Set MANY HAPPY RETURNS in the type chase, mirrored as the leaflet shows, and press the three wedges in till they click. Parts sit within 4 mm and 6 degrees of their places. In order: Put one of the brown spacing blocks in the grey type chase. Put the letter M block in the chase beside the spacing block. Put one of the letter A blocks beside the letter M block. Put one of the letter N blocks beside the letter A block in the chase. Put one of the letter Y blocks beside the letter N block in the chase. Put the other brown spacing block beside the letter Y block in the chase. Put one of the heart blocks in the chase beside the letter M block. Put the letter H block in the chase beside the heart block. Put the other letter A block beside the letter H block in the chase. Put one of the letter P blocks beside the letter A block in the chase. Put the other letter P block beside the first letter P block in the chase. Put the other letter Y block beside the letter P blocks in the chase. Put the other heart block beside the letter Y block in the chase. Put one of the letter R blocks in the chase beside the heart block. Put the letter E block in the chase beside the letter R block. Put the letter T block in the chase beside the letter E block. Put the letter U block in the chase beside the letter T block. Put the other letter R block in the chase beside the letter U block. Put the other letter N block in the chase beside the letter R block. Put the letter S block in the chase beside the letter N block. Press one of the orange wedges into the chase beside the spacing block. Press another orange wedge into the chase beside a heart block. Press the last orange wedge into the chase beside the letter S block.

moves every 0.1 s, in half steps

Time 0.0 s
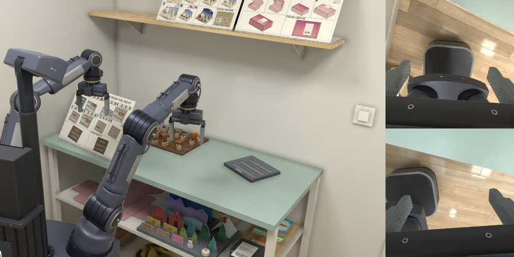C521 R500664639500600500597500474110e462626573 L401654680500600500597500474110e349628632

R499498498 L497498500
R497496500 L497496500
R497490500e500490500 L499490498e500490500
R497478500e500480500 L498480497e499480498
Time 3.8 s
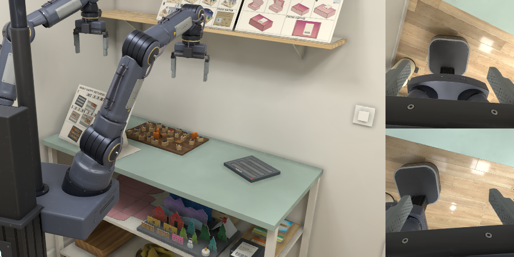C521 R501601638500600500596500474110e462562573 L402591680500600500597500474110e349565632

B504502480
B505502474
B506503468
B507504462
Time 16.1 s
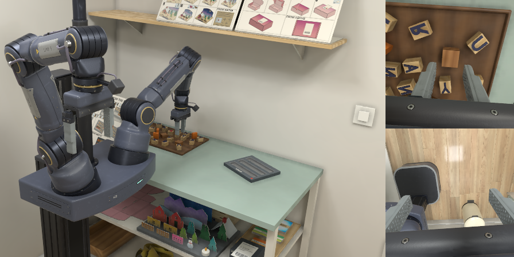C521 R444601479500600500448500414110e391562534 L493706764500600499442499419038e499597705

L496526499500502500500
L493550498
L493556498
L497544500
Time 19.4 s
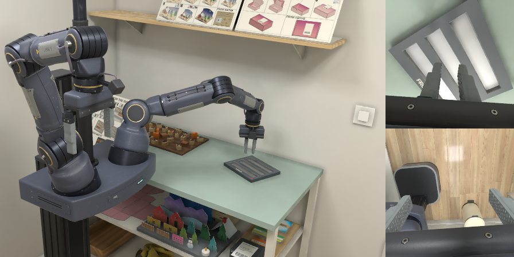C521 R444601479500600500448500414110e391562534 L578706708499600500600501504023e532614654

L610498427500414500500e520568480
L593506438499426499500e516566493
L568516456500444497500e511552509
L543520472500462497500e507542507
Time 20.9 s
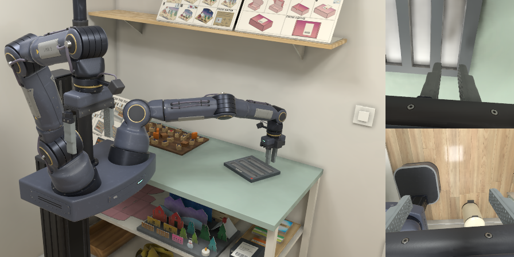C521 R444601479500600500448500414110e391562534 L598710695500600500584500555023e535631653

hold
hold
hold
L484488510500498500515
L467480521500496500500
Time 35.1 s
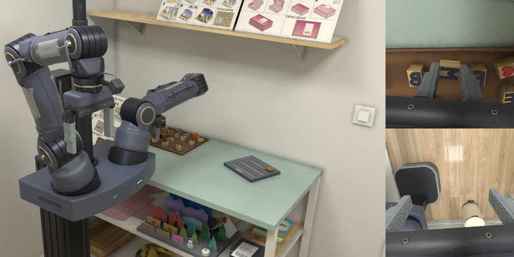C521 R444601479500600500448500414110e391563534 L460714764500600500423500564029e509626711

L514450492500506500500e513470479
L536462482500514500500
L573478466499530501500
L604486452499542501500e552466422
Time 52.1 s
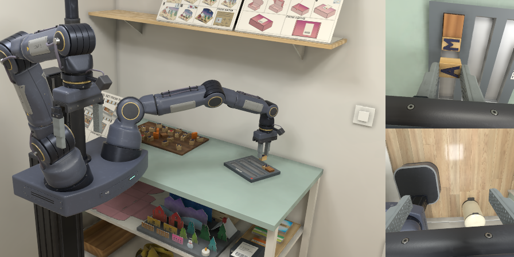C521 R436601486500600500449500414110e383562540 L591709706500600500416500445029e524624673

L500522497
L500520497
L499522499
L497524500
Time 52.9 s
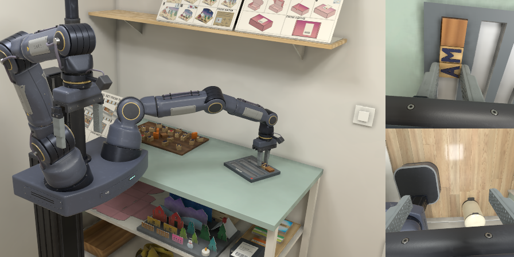C521 R436601486500600500449500414110e383562540 L592718705500600500416500445029e525631674

L500504497500500500510
L499500499500500500509
hold
L499498499
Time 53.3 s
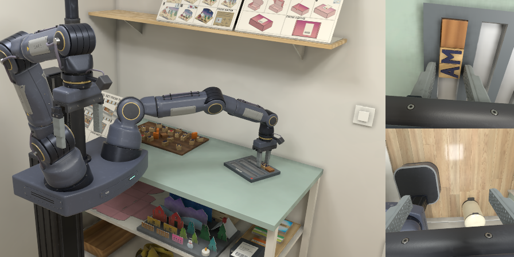C521 R436601486500600500449500414110e383562540 L592719705500600500416500445039e525632674

L499496499
L497488500
L497478500
L497464500
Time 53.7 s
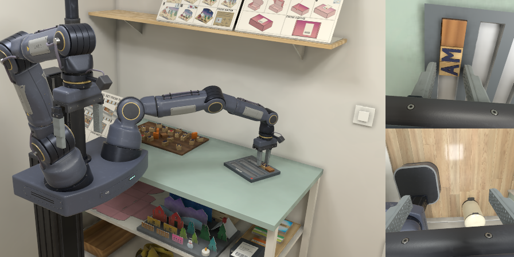C521 R436601486500600500449500414110e383562540 L592716705500600500416500445038e525631674

L496454501
L486454511500498500500
L468460525500494500500
L441474548500488500500
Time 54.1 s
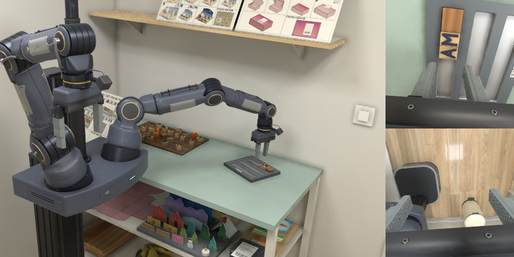C521 R436601486500600500449500414110e383562540 L588708708500600500418500443038e524623673

L417484569500484500500e479436512
L402494580500482500500e477444519
L400496583500480500500e475452526
L398498584500480500500e474460536
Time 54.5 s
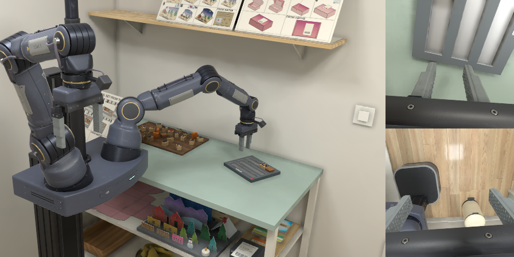C521 R436601486500600500449500414110e383562540 L569707724500600500426500432038e519610677

L395498587500478500500e472466541
L397498583500478500500e474474542
L397498586501478501500
L397498586500480500500
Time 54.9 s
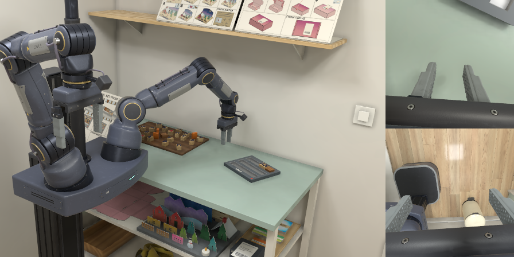C521 R436601486500600500449500414110e383562540 L548707742500600500438500422038e514604686

L398498584500480500500
L395498584500480500500
L394498586500480500500e472504552
L398498584500480500500
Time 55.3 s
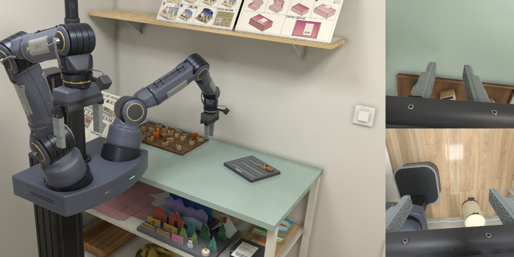C521 R436601486500600500449500414110e383562540 L527707759501600500449500414038e507603697

L395498587501478501500
L397498586500478500500
L395500584500480500500
L395500587500480500500
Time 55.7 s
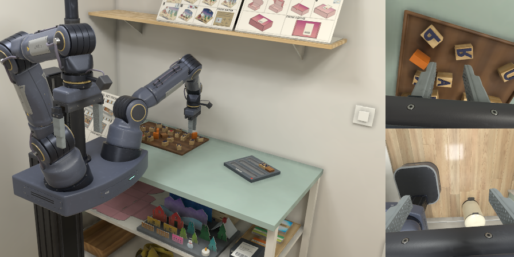C521 R436601486500600500449500414110e383562540 L506707777500600500462500407038e500606710

L402500580500480500500e462534556
L414504569500482500500
L435510551500486500500
L461516532
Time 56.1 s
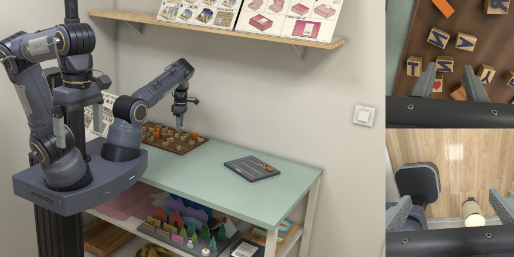C521 R436601486500600500449500414110e383562540 L491709790500600499474499404038e492613720

L477516517503496500500
L491510506
L496502501500498500500
hold
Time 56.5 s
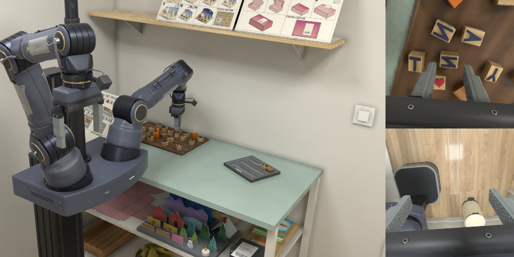C521 R436601486500600500449500414110e383562540 L489711792500600500475500403038e491616722

L499498499500500500500
hold
L499498499
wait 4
L500500497
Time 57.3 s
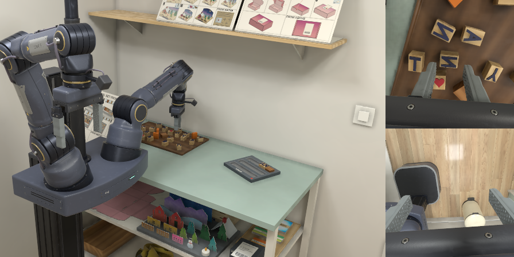C521 R436601486500600500449500414110e383562540 L489711792500600500475500403038e491616722

hold
L499498499
hold
L497506500
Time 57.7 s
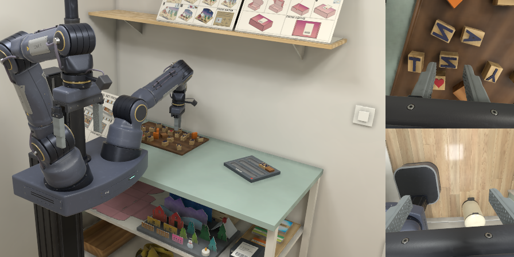C521 R436601486500600500449500414110e383562540 L489711792500600500475500403038e491616722

L499524501
L499534501
L499532501
L499520501
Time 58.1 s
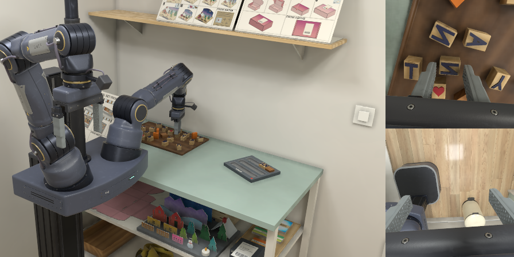C521 R436601486500600500449500414110e383562540 L489717792500600500475500403038e491620724

L497512500
L497506500500500500485
hold
hold
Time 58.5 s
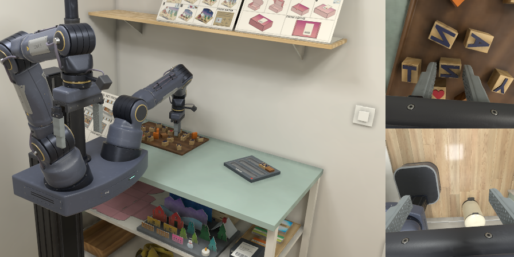C521 R436601486500600500449500414110e383562540 L489719792500600500475500403030e491621724

hold
hold
hold
L499492499501500499492
L499482499
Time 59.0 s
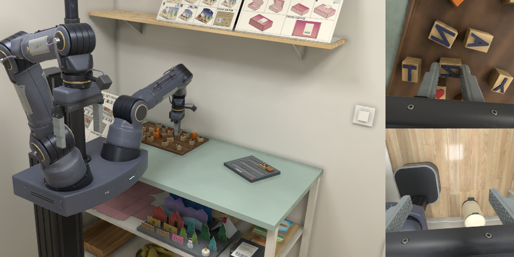C521 R436601486500600500449500414110e383562540 L489718792500600500475500403029e491621724

L499466499
L499450499
L504446493499502501500
L519454482499506501500e515472478
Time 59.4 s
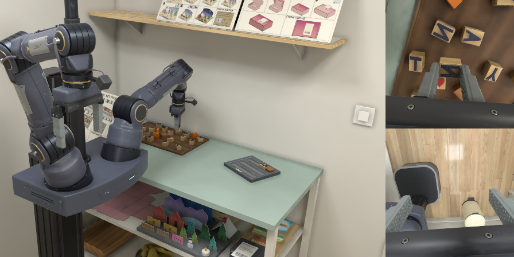C521 R436601486500600500449500414110e383562540 L490709791500600500474500404029e491615722

L545468463500510500500
L573482438500516500500
L596490418500520500500
L606496411500522500500
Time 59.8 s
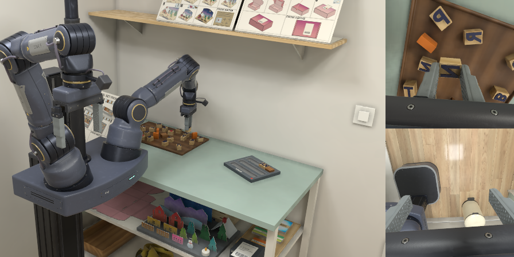C521 R436601486500600500449500414110e383562540 L506706778500600500463500407029e498608713

L606496411500522500500e544476436
L608498410499524499500e544484436
L605498410497524500500
L603498411500522500500
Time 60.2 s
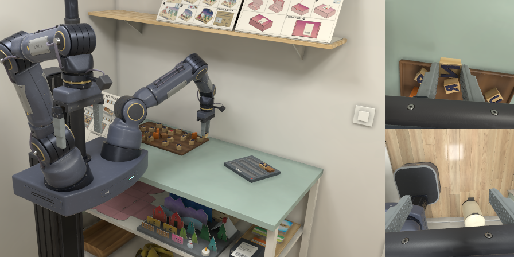C521 R436601486500600500449500414110e383562540 L528705760500600499448499415029e506604700

L609498409500522500500
L608498410500522500500
L606498411499524499500e532512444
L606498411499524499500e534520445
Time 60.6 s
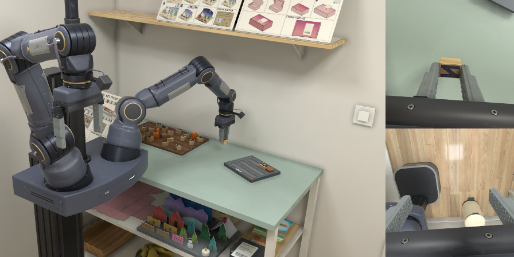C521 R436601486500600500449500414110e383562540 L550705742500600500435500424029e512604689

L605498410500522500500e532524450
L608498410501522499500
L608498410501524499500
L606498411499524499500
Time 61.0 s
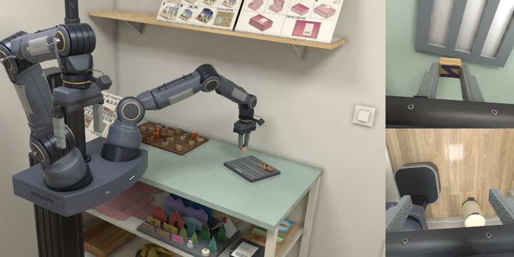C521 R436601486500600500449500414110e383562540 L573705723500600500423500436029e519610679

L595502420499520499500
L578512433499516499500
L552518456500512500500
L530522474
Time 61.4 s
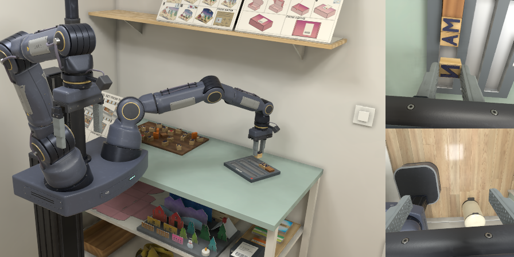C521 R436601486500600500449500414110e383562540 L587708711499600500417499445029e523621675

L513518487500504497500
hold
hold
hold
L499498501
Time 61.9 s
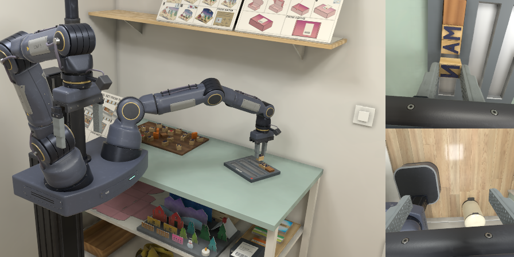C521 R436601486500600500449500414110e383562541 L588710710501600500416500446029e524623675

L499500501
L497512500
L499526499
L499530499
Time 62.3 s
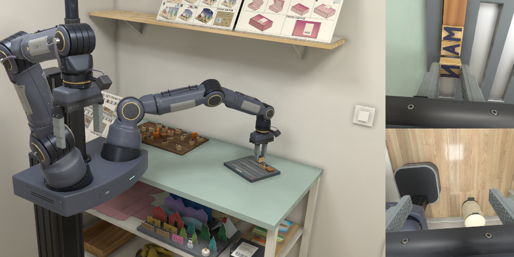C521 R436601486500600500449500414110e383562540 L589713710501600500416500446029e524625676

L499528499
L499520499
L499516499
L500508497
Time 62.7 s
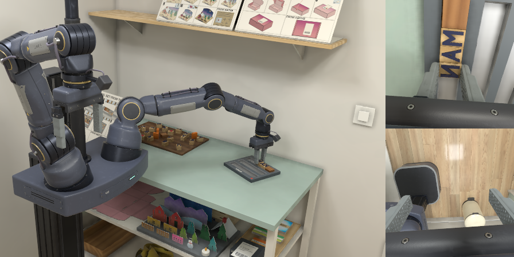C521 R436601486500600500449500414110e383562540 L589718710501600500416500446029e525628676

L500504497500500500510
L500500497500500500509
hold
hold
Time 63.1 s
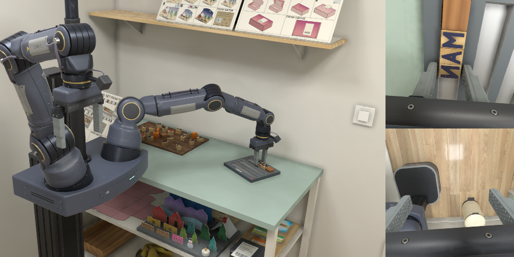C521 R436601486500600500449500414110e383562540 L589719709500600500416500446039e525629676

L497496500
L497488500
L497476500
L497464500e500482492
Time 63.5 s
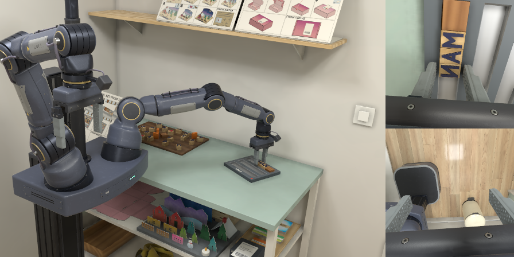C521 R436601486500600500449500414110e383562540 L589717709500600500416500446038e525628676

L494456503500498500500
L483456508500492500500
L466460519500482500500
L431474538500464500500
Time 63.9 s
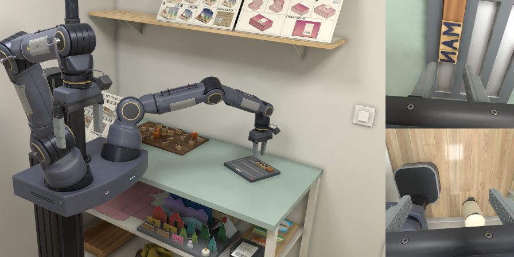C521 R436601486500600500449500414110e383562540 L586709711500600500420500441038e523620674

L403484555500448500500
L384492567500438500500e474436508
L379496570499434501500e477450514
L377498571499432501500
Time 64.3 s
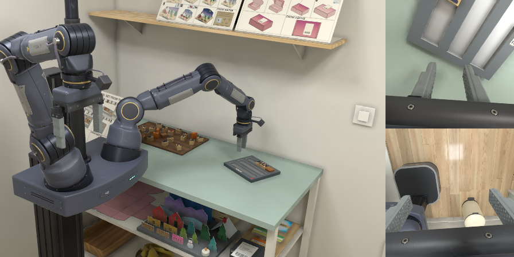C521 R436601486500600500449500414110e383562540 L564707724501600500450500413038e518607676

L381498570501434501500
L377500571501434501500
L379498570500434500500
L379498570500434500500e478488538
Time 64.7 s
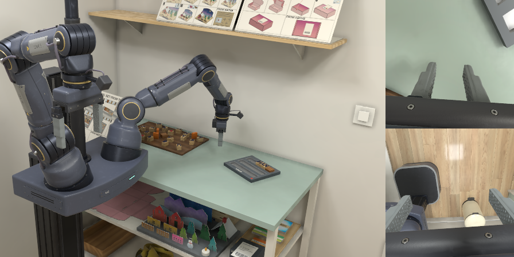C521 R436601486500600500449500414110e383562540 L540707738501600500495500400038e513600683

L381498570499434501500e482498536
L377498571499434501500e481502544
L380498571500434500500e478504549
L380500569500434500500e478508552
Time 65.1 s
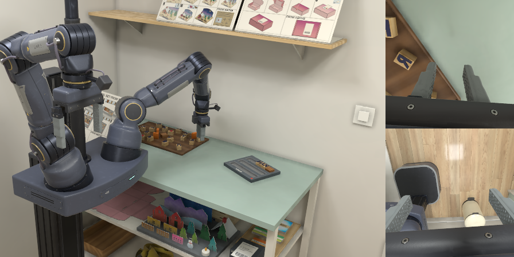C521 R436601486500600500449500414110e383562540 L516707752501600500541499409038e509600692

L379498570500434500500e476516556
L379498570500434500500
L383500569500436500500
L399504559500444500500
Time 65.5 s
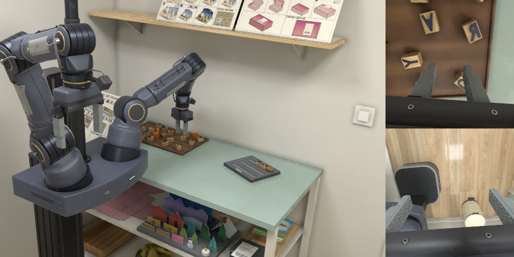C521 R436601486500600500449500414110e383563540 L492707767501600500578499437038e503604704

L423510544500458500500
L453514526501476501500
L471514514501486501500
L490510504
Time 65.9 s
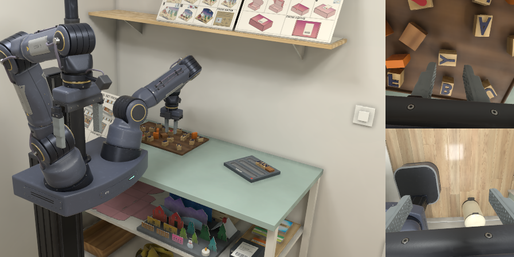C521 R436601486500600500449500414110e383563540 L481710773500600500589500455038e500608711

L496502501500498500500
hold
hold
L499516499
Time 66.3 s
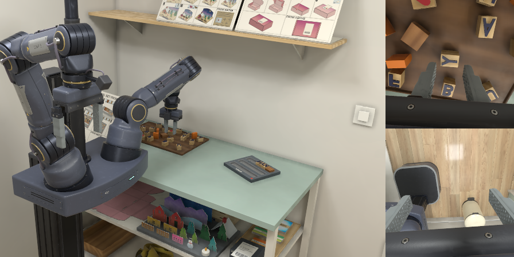C521 R436601486500600500449500414110e383563540 L480710774500600500590500456038e500609711

L499534501
L499538501e507530510
L497528500
L497520497
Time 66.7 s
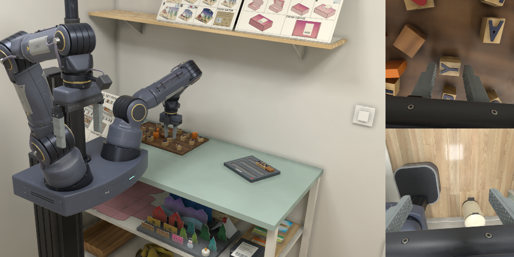C521 R436601486500600500449500414110e383562540 L480717774500600500590500456038e501613713

L499512499500500500485
hold
hold
hold
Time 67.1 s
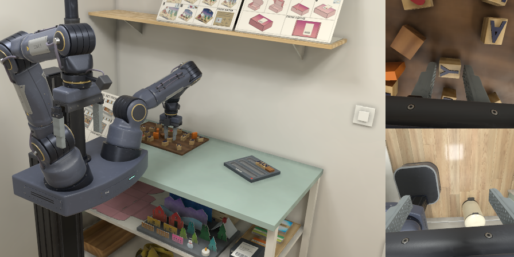C521 R436601486500600500449500414110e383562540 L480719774500600500590500456031e501615714

hold
L497500500
L497498500
L497488500500500500492
L499476499
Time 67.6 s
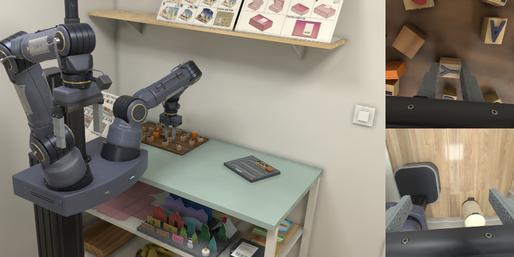C521 R436601486500600500449500414110e383562540 L480717774500600500590500456029e501614713

L499458499
L501448499
L511448492500508500500
L531462481500520500500
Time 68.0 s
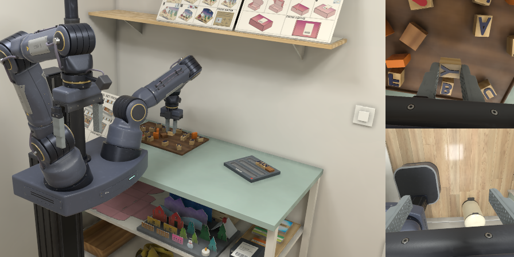C521 R436601486500600500449500414110e383562540 L482708773500600500588500453029e500608711

R499500499 L564476463500538500500e519470456
L590488449500552500500e526474447
L606494440500560500500e528476443
L610496435499564499500e526480444
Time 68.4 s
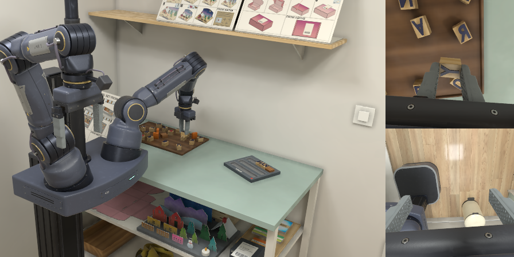C521 R436601486500600500449500414110e383563540 L501706762500600500565500424029e505602700

L613498436499566499500
L613498436500566500500
L613498436500566500500
L613498436500566500500
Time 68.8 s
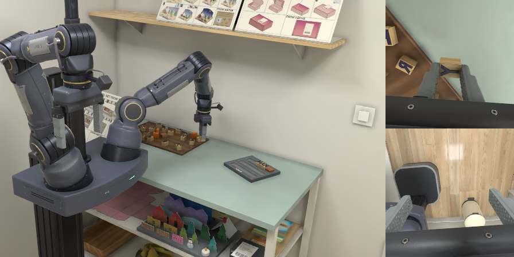C521 R436601486500600500449500414110e383562540 L524705749500600500523500403029e509599690

L614500434499566499500e523508458
L614498434500566497500
L611498437501566499500
L613498436500566500500
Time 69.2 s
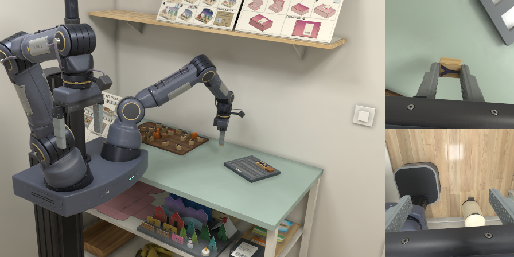C521 R436601486500600500449500414110e383562540 L548705736500600500476500403029e513601682

L614498434500566500500
L613498436499566499500e526538475
L613498436500566497500
L609500437500564497500
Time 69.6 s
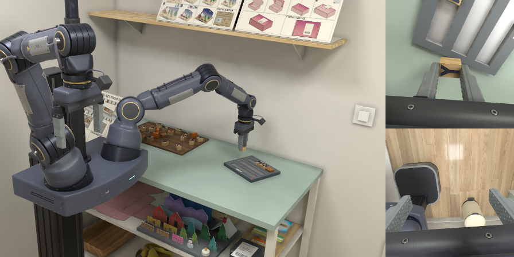C521 R436601486500600500449500414110e383562540 L572705722500600500434500425029e519609677

L590506449500552500500
L570514460500540500500
L541522477499526499500
L523522486500514497500
